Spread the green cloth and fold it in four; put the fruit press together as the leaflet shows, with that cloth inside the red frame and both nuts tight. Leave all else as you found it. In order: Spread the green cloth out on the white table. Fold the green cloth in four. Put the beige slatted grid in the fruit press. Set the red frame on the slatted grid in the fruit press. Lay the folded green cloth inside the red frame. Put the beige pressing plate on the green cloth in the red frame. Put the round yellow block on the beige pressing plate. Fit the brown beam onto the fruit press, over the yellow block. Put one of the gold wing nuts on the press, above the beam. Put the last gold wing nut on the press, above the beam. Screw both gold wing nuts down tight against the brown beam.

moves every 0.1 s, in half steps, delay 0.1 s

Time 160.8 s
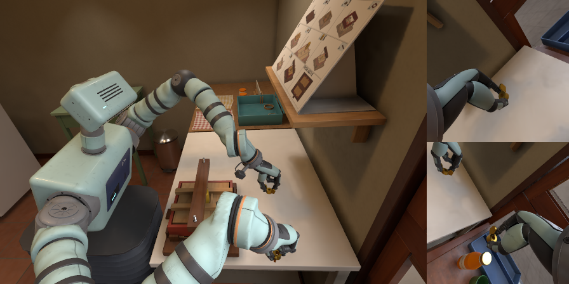C533 R527617319500600501596500528006t513525604i513551606m505537556e446597273 L535632384501600499400501498005t513473604i513448605m505463554e471559439

R482482569500514500500 L467436586501468502500e482472566
R480478587500516500500 L469436585501466502500e484482569
R480476591500518500500t501505499i500494498m500500501 L469440582501468502500e484488565
R481478586500516500500t501506499i500493498 L472444575503470501500e484492557
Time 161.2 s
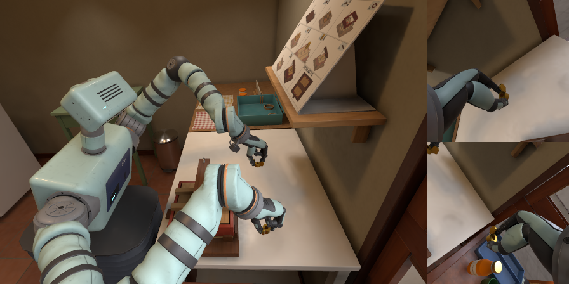C533 R523614335500600500598500518006t513525604i513551606m505537556e451594277 L528619402501600499403500474005t513473604i513448605m505463553e466552455

R483482570500512500500i501492498m500500499 L478454559503476501500e487494541
R487486548502510499500t501508498 L482466541501484502500e492498527
R493492525t501509498i501492497m500500498 L490482521501492502500e499502513
R497496507t501507498i501493498m500501498 Lt500494498i501507498e504504499
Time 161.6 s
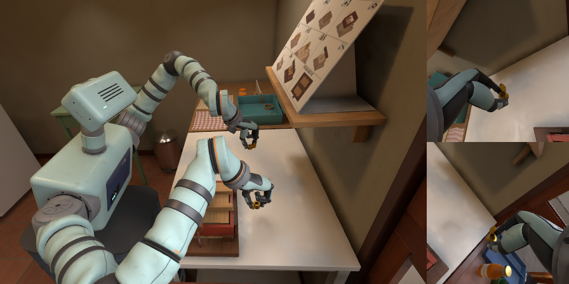C533 R520611348500600501600500508006t513525604i513550606m505537556e457589285 L524611414500600499409500459005t513473604i513448605m505463553e461549465

R497496499t501505499i501496499m500501499 Lt500497499i500504499m500500501
Rt501504499m500500501 L497496499m500500502
Rt500504499 Lm500500503 B499500500
Rm500499502 L497496502 B492500500
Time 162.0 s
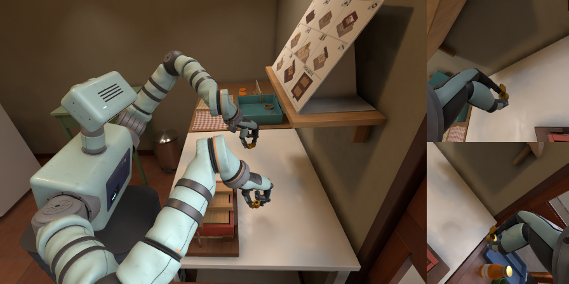C533 R520611348500600501600500508006t514525604i513551606m505537555e458588285 L524611414500600500409500459006t512474604i513448606m505463555e461549466

B478500500
B464500500
R482486502499500498500 B453500500
R487490502 B446500500
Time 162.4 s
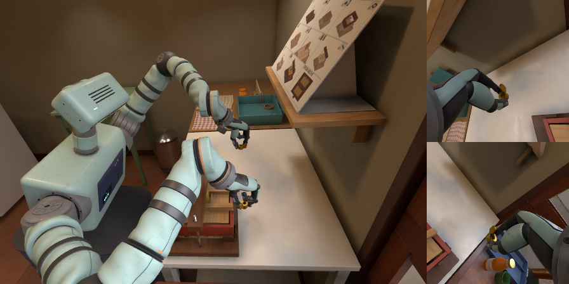C533 R509611349500600501600500509006t514525604i513551606m506536556e448588286 L513611415500600500409500459006t512474604i513448606m505463556e452549467

B444501500
B448501500
B457500500
B469500501
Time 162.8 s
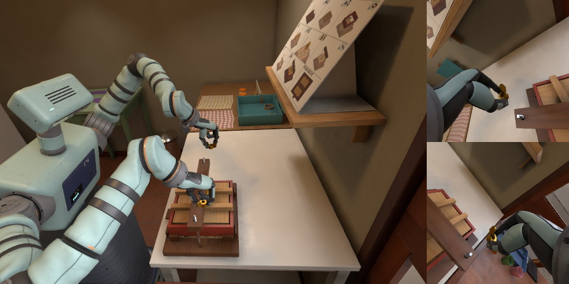C533 R484610351500600500600500508006t514525604i513551606m506536556e425588288 L488610417500600500409500459006t512474604i513448606m505463556e428549468

B484500501
hold
hold
hold
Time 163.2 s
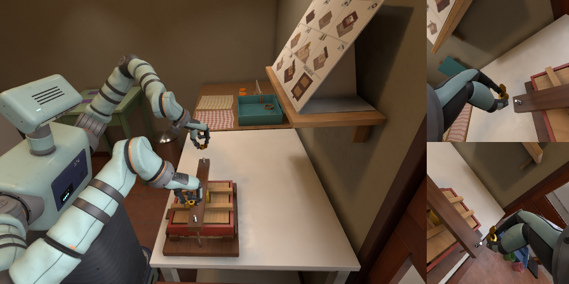C533 R479611351500600500600500509006t514525604i513551606m506536556e417589289 L483611417500600500409500459006t512474604i513448606m505463556e420550469

hold
hold
hold
hold
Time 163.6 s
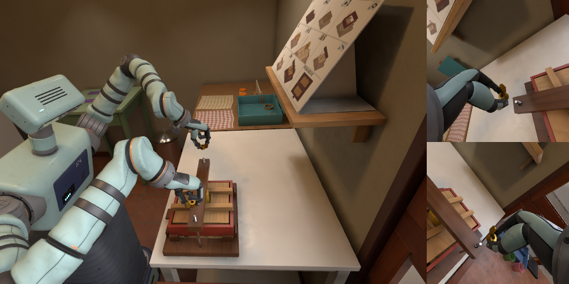C533 R479610351500600500600500509006t514525604i513551606m506536556e417588288 L482610417500600500409500459006t512474604i513448606m505463556e420549469

hold
hold
R496498501 L496496501500498500500
R494512499500504500500 L493490500500488500500
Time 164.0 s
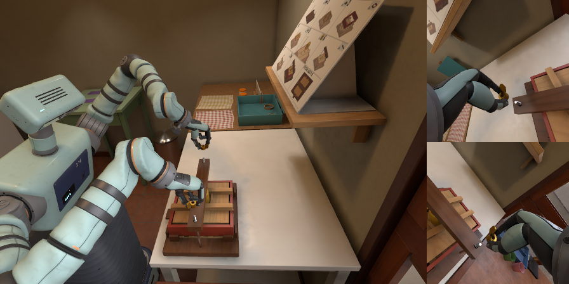C533 R479611351500600500600500509006t514525604i513551606m506536556e417588289 L483611417500600500409500459006t512474604i513448606m505463556e420549469

R494528499500508500500 L494486499500476500500e505498475
R497532499 L496494498500472500500e513506474
R499530498 L497506499500470500500
R498516501 L497512499500470500500
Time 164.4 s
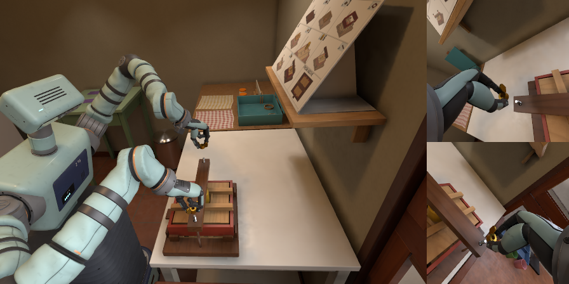C533 R479617351500600500600500505006t514525604i513551606m506536556e416590288 L482610417500600500418500443006t512474604i513448606m505463556e420549465

L497514499501472497500
L496518501501478497500
L497520502500484500500
L497524502500490500500
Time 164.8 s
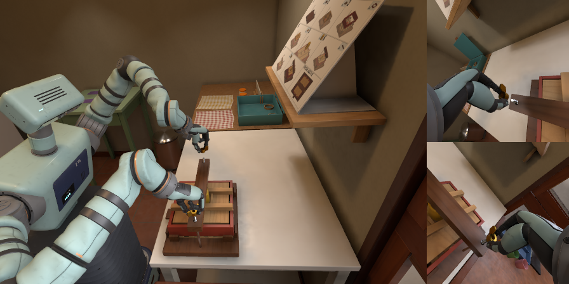C533 R479619351500600501600500505006t514525604i513551606m506536556e416592287 L482614416501600500430501429006t512474604i513448606m505463556e421548458

L497526502
L498514501
L498502501
hold
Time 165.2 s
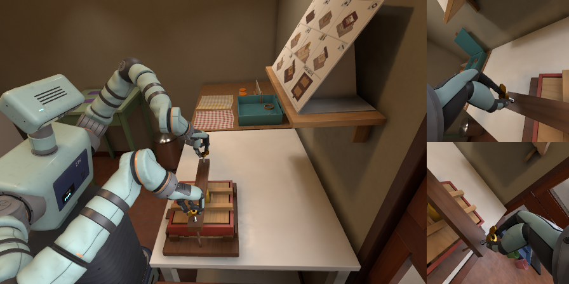C533 R479619351500600501600500505006t514525604i513551606m506536556e416592287 L482619416501600500432501426006t512474604i513448606m505463556e423550456

hold
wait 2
L500498500
hold
hold
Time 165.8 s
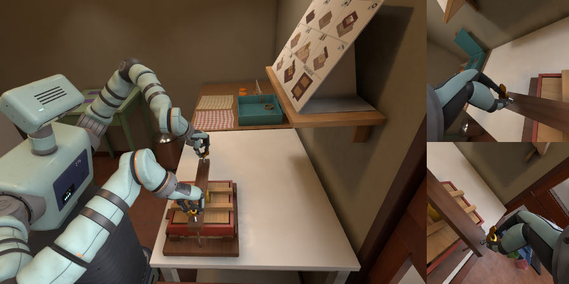C533 R479619351500600501600500505006t514525604i513551606m506536556e416592287 L482619416501600500432501427006t512474604i513448606m505463556e423550456

hold
R497498502 L497498502498498501500
R498502501499502498500 L497500502498496501500
R497502499 L495502503500496500500
R497502499500502500500 L495502503502496499500
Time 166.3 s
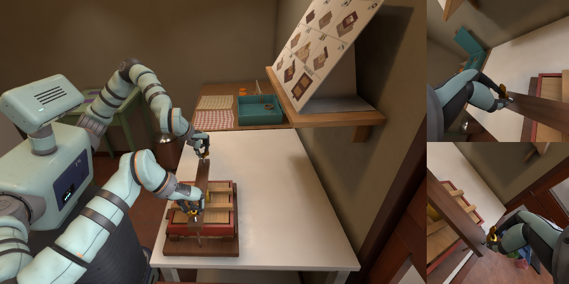C533 R479619351500600500600500504006t514525604i513551606m506536556e416592287 L482619416500600500434500425006t512474604i513448606m505463556e423550456

R498504501 L497506502
R498510501 L498510501
R497512502 L499512503
R497512502 L498512504
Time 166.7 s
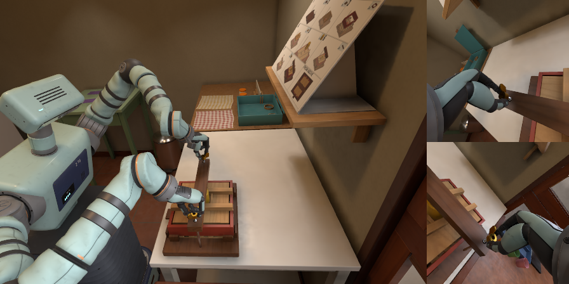C533 R479622350500600500600500504006t514525604i513551606m506536556e416593287 L482622416500600500435501424006t512474604i513448606m505463556e423550455

R498510501 L497510502
R498510501 L497510502
L498506501
L498500501
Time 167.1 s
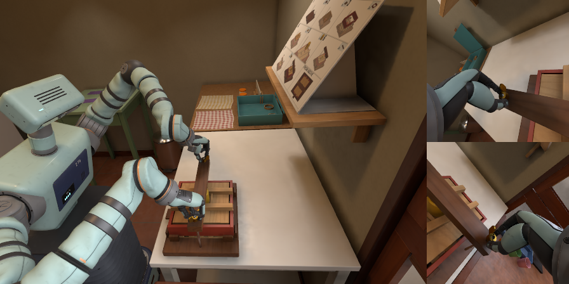C533 R479625350500600500600500504006t514525604i513551606m506536556e416594287 L482625417501600500435501424006t513474604i513448605m505463556e424551455

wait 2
Rt500502499i500498499 Lt500498500i500502500
Rt500501500i500501500 Lt501500500i500500501
Rt500499500 Lt500501500i500499500
Rt500498500i500502500 Lt500502500i500498500
Rt500497500i500502500 L497498499t500502500i500498499
Rt500497500i500503500 Lt500503500i500497500
Rt500492500i500510500m500500502 Lt500508500i500492500m500500502
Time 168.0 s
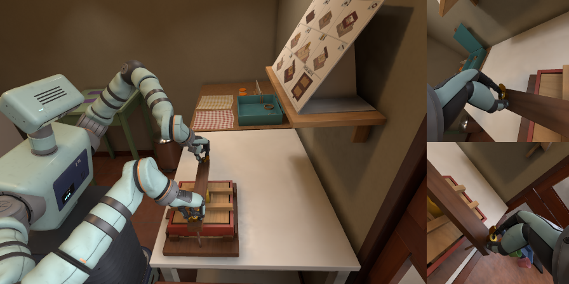C533 R479625351500600500600500504009t513523604i513553606m506537556e416594287 L482625416500600500435501424009t512476605i513446606m505463556e425552454

Rt500487500i500514499m500499503 L497496502t500513500i500487500
R497496502t499485500i499516499m500499503 Lt500514500i500485500
Rt499490500m500500504 Lm500501504
Rt500496500
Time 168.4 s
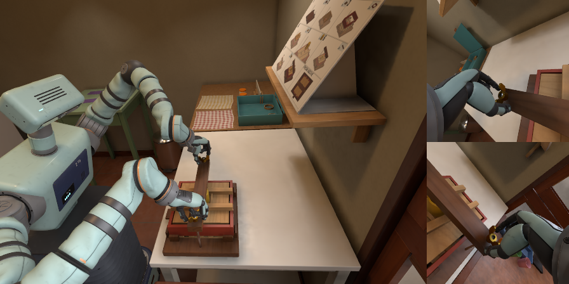C533 R479625351500600500600500504027t513511605i513566605m506536559e416594287 L482625416500600500435501424027t512487605i513433606m505463558e425552454

Lm500500503
hold
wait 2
R498494501
L497496499
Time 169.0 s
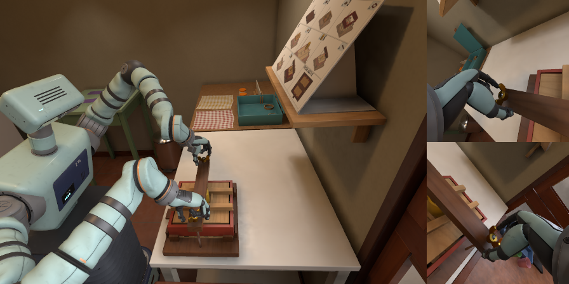C533 R479625351500600500600500504034t513507605i512572605m505536562e416594287 L482625416500600500435501424035t512493605i513428606m505463562e425552454

L496496498
R497494502 L494496499
L493494497
L495494496
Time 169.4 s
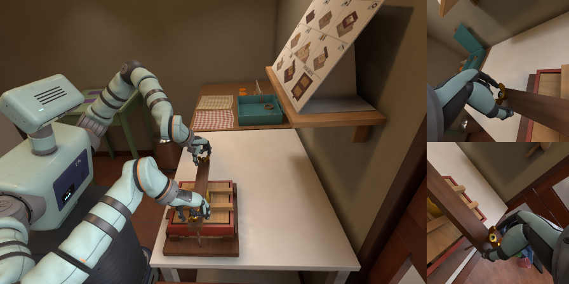C533 R479624351500600500600500504034t513507605i512572605m505536562e416594287 L482625416500600500435501424035t512493605i513428606m505463562e424551454

R498496501 L495494496
R498494501 L495494496
L493494497
L493494497
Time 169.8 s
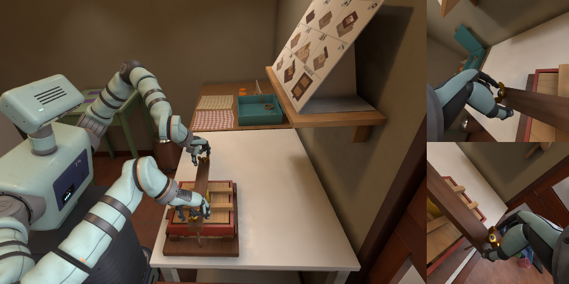C533 R479624351500600500600500504034t513507605i512572605m505536562e416594287 L481624415500600500435501424035t512493605i513428606m505463562e424551453

R498494501 L493494497
R496494512 L496494498
R492494530 L497496499
R484496540
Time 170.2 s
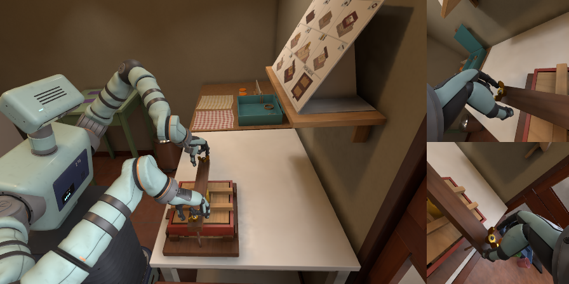C533 R479623351500600500600500504034t513507605i512572605m505536562e417594287 L480623414500600500435501424035t512493605i513428606m505463562e424550453

R476496536
R468496527
R460496516
R467498498
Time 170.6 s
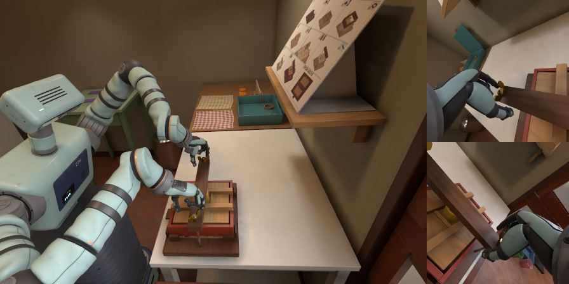C533 R474623359500600500600500504034t513507605i512572605m505536562e419592290 L480623414500600500435500424035t512493605i513428606m505463562e424550452

R485498481
R505496472498492501500 L501498494500508500500
R523496474498476501500 L505498482500520500500
R528498474500466500500 L501498477498528501500
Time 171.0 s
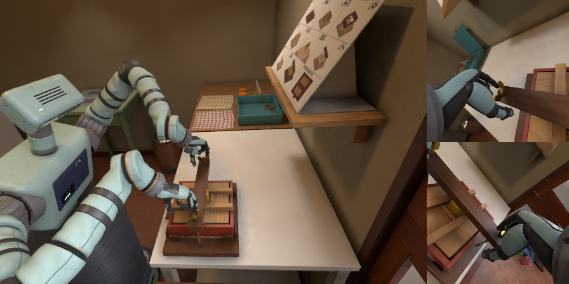C533 R471623355500600500600500506034t513507605i512572605m505536562e416592287 L480623413500600500433501426035t512493605i513428606m505463562e424551453

R522498468500464500500 L491498480498532501500
R512498465500464500500 L481498484500532500500i501502500
R503498462500464500500 L475496488500532500500i501504500
R494498463500462500500 L469496494500532500500
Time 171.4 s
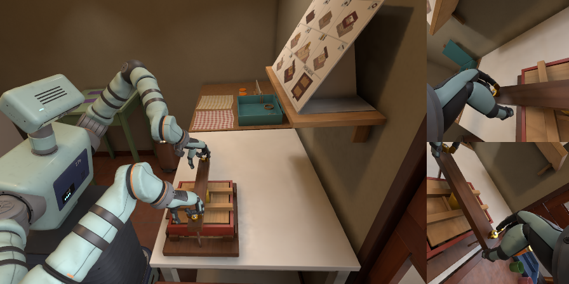C533 R476623349500600500594500533034t513507605i513571605m505536562e412597282 L479624409500600500418500443036t512493605i512425605m505463562e424552456

R486496469500462500500 L466496504500532500500i501506500
R481496476500464500500i499499501 L469496514500532500500
R478498486500464500500 L471496522498532501500i500507499
R478498493500464500500i500496501 L476498529498532501500
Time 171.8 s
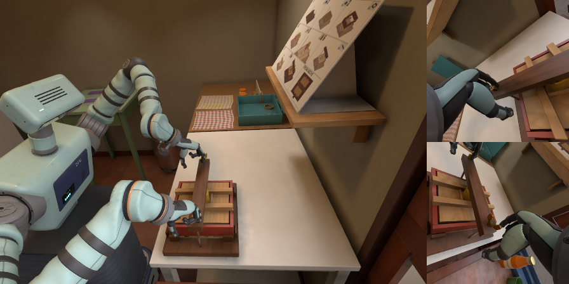C533 R474623342500600500581500558036t513507605i512575605m505536562e406600277 L473623409500600500406501466036t512493605i513426605m505463562e423551466

R480496502500462500500i501494500 L482498534500532500500
R485496506500470500500i501493500 L490498531500524500500i499503500
Ri502493500
Li499501501
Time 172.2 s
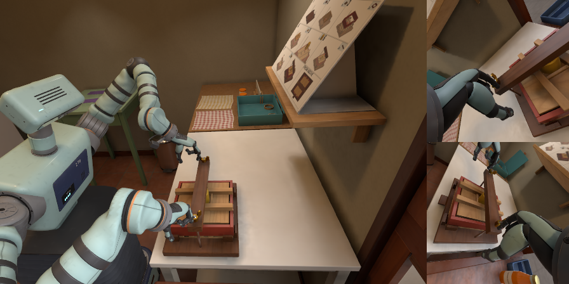C533 R470623341500600500563500577035t513507605i511573605m505536562e405602276 L470623415501600500401501488033t512493605i514431605m505463562e421555480

Li499499501
hold
R495498511 L501498509i499498500
R492498520i501500500 L506498520500500500500i499498500
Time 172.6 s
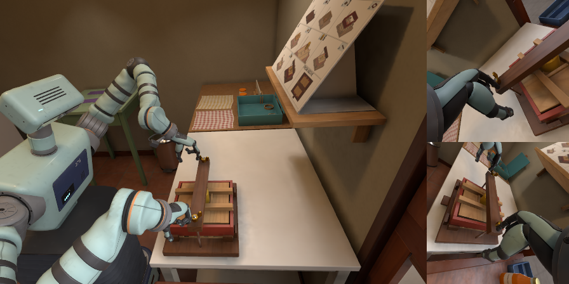C533 R470623342500600500563500578033t513507605i512569605m505536562e405602276 L469623415500600500401500489033t512492605i513431606m505463562e421555480

R492498527 L511498526i499497500
R497498531i502502501 L516498523
R506498530 L523498516i499496499
R514498524i501504500 L526498506
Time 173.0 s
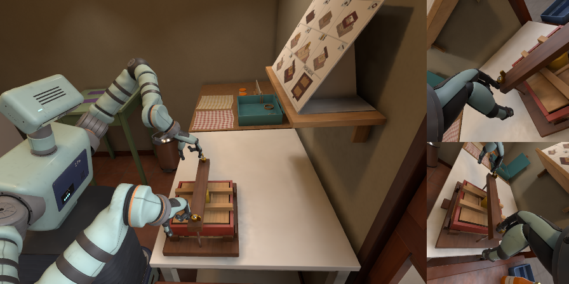C533 R469623346500600500563500578032t513507605i513568605m505536562e407602277 L472624419500600500401500489033t512492605i513431606m505463562e420556483

R521498517i500504500 L525498497i499495499
R525498507i500505499 L522498490
R524498500i499505499 L516498481i500496500
R523498491 L509498474
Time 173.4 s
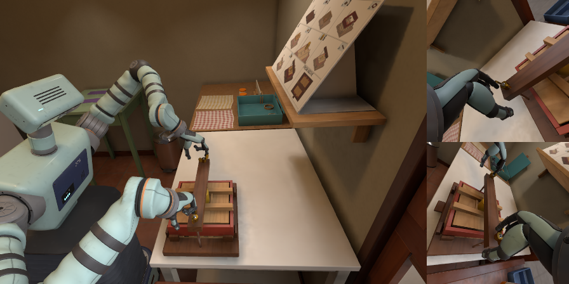C533 R473623350500600500562500578033t513507605i514570606m505536562e412603281 L477624419500600500401500488034t512492605i511429605m505463562e423558482

R517498483i498504500 L501498473i501498500
R511496478 L493498476
R505496475i498502500 L485498479
R499498474 L478496481i502501501
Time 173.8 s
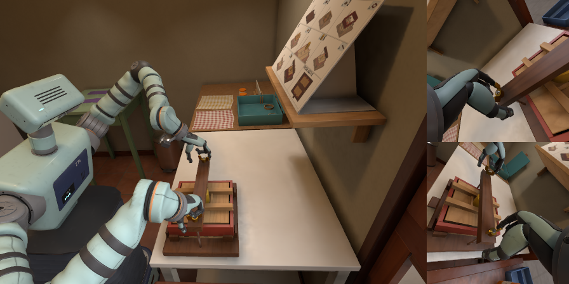C533 R478624347500600500562500578035t513507605i514574605m505536562e413603282 L478624414500600500401500488036t512492605i511425605m505463562e425557477

R490498475i498498500 L474496487i502503501
R481496479 L472496495i502505501
R475496485i499495500 L471498503i502507501
R471498493i500494500 L472498512i501508501
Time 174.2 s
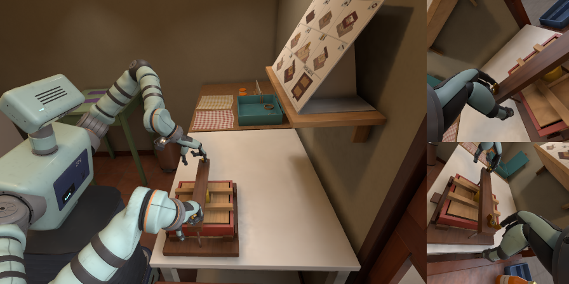C533 R476624342500600500562500578036t513507605i512577605m505536562e409603279 L474624411500600500401500488037t512493605i512423605m505463562e424556475

R471496500i501493500 L478496520i501509500
R472496509i501493500 L485496525i500508500
R476496519i502494500 L495498528
R483496524i502495500 L503498529
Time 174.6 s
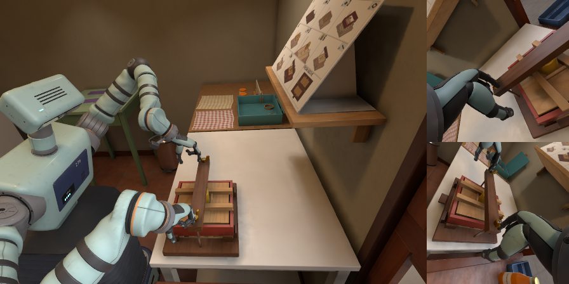C533 R471624341500600500563500578035t513507605i511573605m505536562e405602276 L470624414501600500401501489034t512493605i515430606m505463562e421555479

R490498528 L509498528i498502500
R497498531i502499501 L517500525i498500500
R506498530i502501501 L524500517i498498500
R515500526i502503501 L527500508i498496500
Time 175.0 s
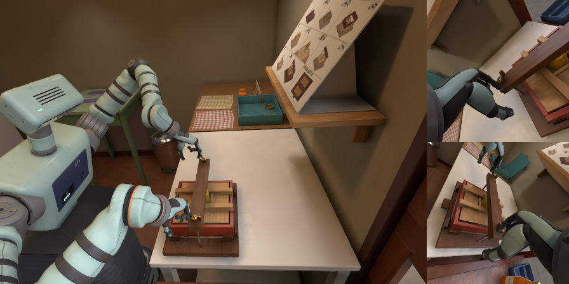C533 R469623346500600500563500578031t513507605i512567605m505536562e407602277 L472624419500600500401500489031t512492605i514434606m505463562e421557484

R521500517i501504501 L525498497i498494499
R524498510i501505500 L523498487i499493499
R524498500i500505500 L516498481i500493499
R523498491i499505499 L510498476i500494500
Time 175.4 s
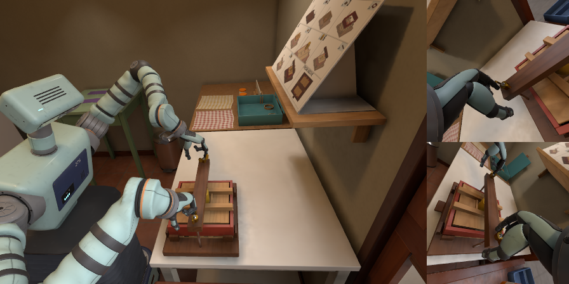C533 R473624350500600500562500578032t513507605i514568606m505536562e412603281 L477624419500600500401500488033t512492605i511432605m505463562e423558482

R517498483i499505499 L502496474i501496500
R513498477i498504499 L492496474
R506496474 L484498477i502499500
R497496475i498501500 L480498482i502501501
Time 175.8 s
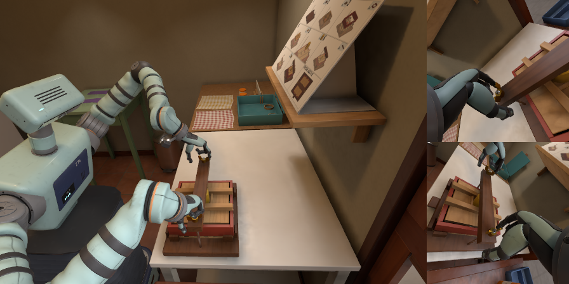C533 R478624347500600500562500578035t513507605i514574605m505536562e413604282 L478624414500600500401500488036t512492605i511425605m505463562e425558477

R494496480i498499500 L479496488
R495496489i498497500 Li502504501
Li502506500
Ri499495501 Li501507500
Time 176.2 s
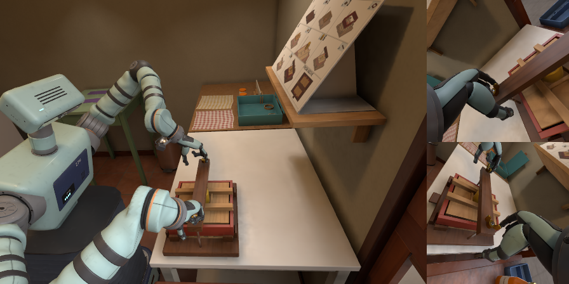C533 R478624343500600500562500578036t513507605i512576605m505536562e411603280 L475624411500600500401500488037t512493605i512423605m505463562e425557475

Ri500495501 Li501507500
Ri500494501
R494498499 L494496499i500506500
R487498492i500495500 L484496501
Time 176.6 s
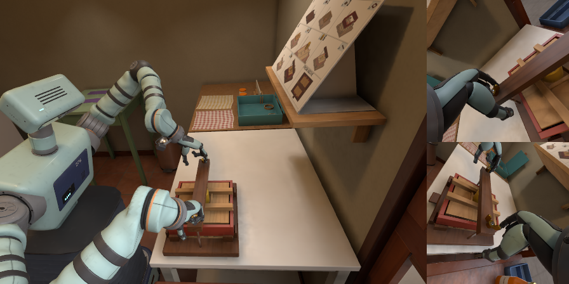C533 R478624343500600500563500578035t513507605i512574606m505536562e410603280 L476624411500600500401500488035t512493605i513427605m505463562e425557475

R478498486i501495500 L473498504
R472496490 L472496509i500506500
R470496499 L477496516
R473496507 L484498523
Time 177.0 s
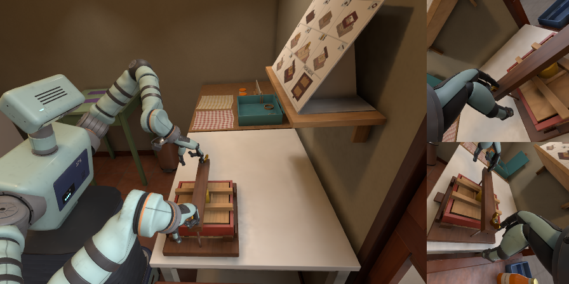C533 R474624341500600500563500578034t513507605i512572606m505536562e407603277 L472624412500600500401500489034t512492605i513428605m505463562e423556476

R476498514i501497500 L490498528
R481498522 L499498530
R488498528 L508498529i499500501
R494498531i502500500 L516498523i499498501
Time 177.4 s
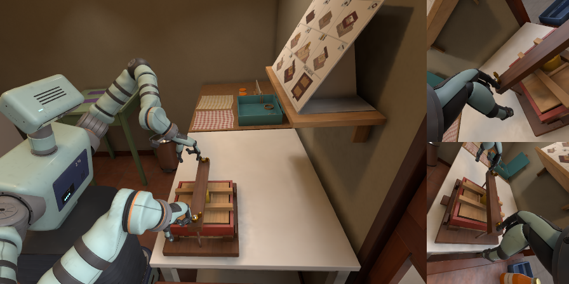C533 R469624343500600500563500578032t513507605i512569605m505536562e405602276 L470624417500600500401500489032t512492605i514433605m505463562e421556482

R503498529 L522498519i498497500
R513498525i502503500 L524498510i498496500
R519498521i501504500 L524498500i498494500
R523498513i501505499 L523498491i499493500
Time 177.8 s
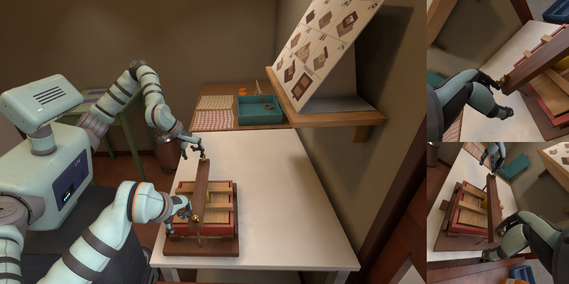C533 R470624348500600500563500578031t513507605i514567605m505536562e409603279 L474624420500600500401500489032t512492605i513434606m505463562e422558484

R526498502i500506499 L519498485i500493499
R524498493i499506499 L511498478
R520498486 L505498475i501496499
R514496481i498504500 L496498473
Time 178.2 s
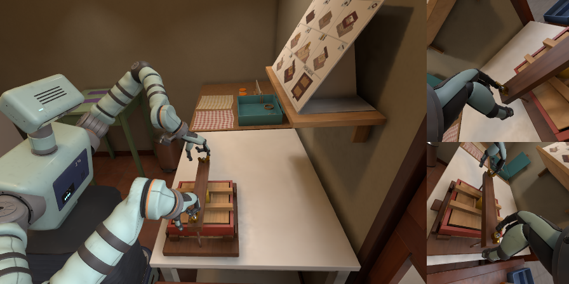C533 R476624349500600500562500578033t513507605i515570605m505536562e413603282 L479624417500600500401500488035t512492605i511427605m505463562e424559480

R507496475 L489496476i502499500
R501498473i498501501 L481496479i502500500
R492498474i498499501 L475498485i502502500
R482496478 L471498493i502503500
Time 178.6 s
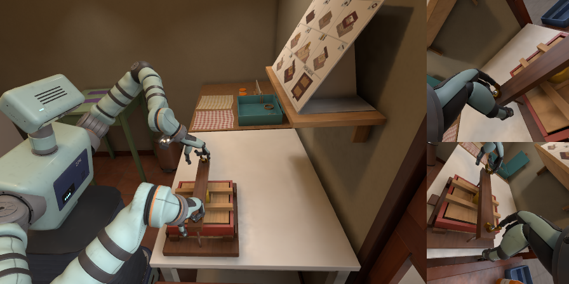C533 R478624344500600500562500578036t513507605i513576605m505536562e412604281 L477624412500600500401500488037t512493605i512424605m505463562e425558476

R479496483i499495500 L471496500i501505501
R473498489i499494500 L472496509i501507501
R472498498498496501500i500493500 L477498516500496500500i500508501
R476496504500482500500i500493500 L484496519500482500500i500509500
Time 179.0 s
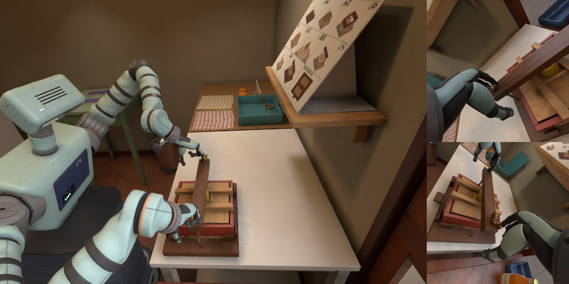C533 R474624341500600500563500578036t513507605i511576605m505536562e407603277 L472624412500600500401500489037t512493605i514423605m505463562e423556477

R482496510500470500500i501492500 L491496518500470500500i499508500
R489496515500464500500 L502498518501464502500i499506500
R496498522500462500500i502495501 L512498518500464500500i499503500
R505498528500462500500i502499501 L519498514500464500500i498500500
